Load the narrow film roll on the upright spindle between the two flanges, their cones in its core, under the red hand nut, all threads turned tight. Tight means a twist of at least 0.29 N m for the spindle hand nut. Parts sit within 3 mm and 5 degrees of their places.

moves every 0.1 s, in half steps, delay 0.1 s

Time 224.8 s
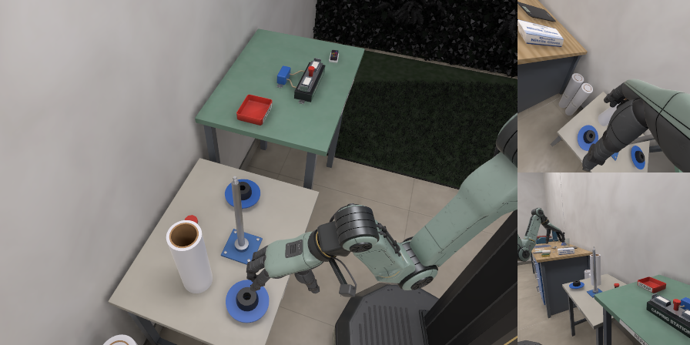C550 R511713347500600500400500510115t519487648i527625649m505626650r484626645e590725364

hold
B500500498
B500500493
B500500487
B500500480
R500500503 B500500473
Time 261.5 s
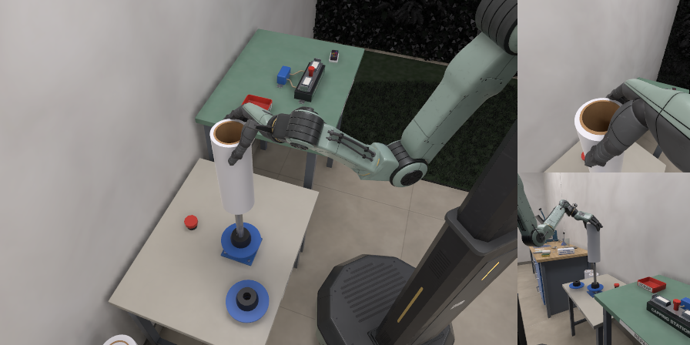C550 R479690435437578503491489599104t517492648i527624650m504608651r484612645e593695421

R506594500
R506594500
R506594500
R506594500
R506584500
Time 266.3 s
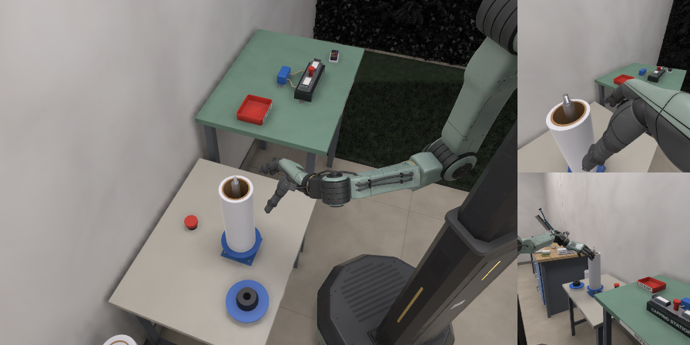C550 R502735434437578503491489599115t520487647i527624649m506626650r483624645e626699430

Ri503501500m502500500r502429468
Rm502500500r503434439
Ri501500500r503462444
hold
Rr501499491
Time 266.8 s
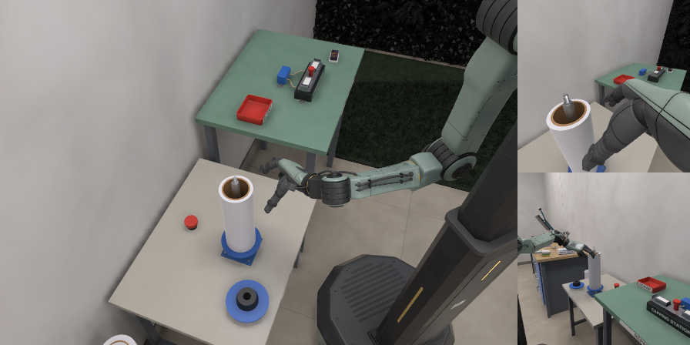C550 R502735434437578503491489599115t520487648i530625649m508626650r486548588e626699430

Rr500501494
Rt500503501i500494501m501496500
R502500499504498499500t500507501i500491501m501493500r500501497
R502500496510498499500t500510501i500489501m500490500
R502498493513496500500t499511500i501490500m500489500
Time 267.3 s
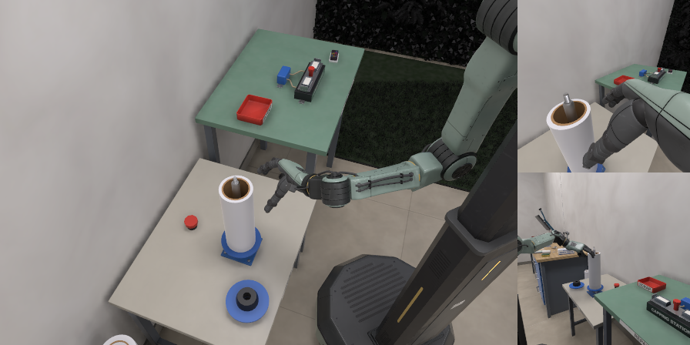C550 R502735434437578504490486599109t520492649i530618650m508621650r486549580e626699430

R503496485517492498500t499510500i501489500m500489500
R505498475523490499500t500510500i500490500m500489500
R505498464526486499500t500511500i500490500m500489500
R505496451528482499500t500512500i500490500m500489500
R504498438530480501500t500511500i500490500m500489500
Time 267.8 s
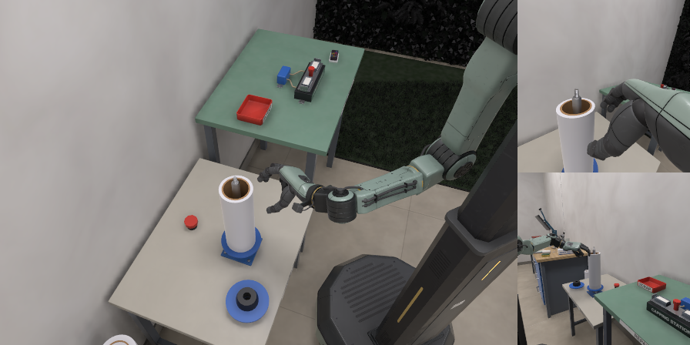C550 R504734426437576515479464591072t519510649i531600650m508602650r487548580e625699431

R505498427530478501500t500510500i500489500m500488500
R504500419530476501500t500510500i500489500m500488500
R506504415528474502500t500509500i500489500m500488500
R506506413528472502500t500509500i500489500m500489500
R506506413528472502500t500509500i500489500m500489500
